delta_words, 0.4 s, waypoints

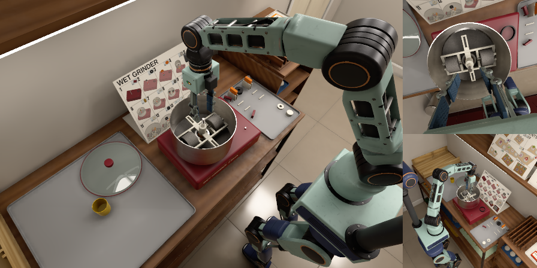R 33 650 512, 9 99 -9, 72 0 70, 54. Base. Camera 926, 3 84 54, 100 -4 0

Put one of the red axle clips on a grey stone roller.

R right 115 down 11 away 89 tipaway 2 ccw 12 tipleft 2 B500500500
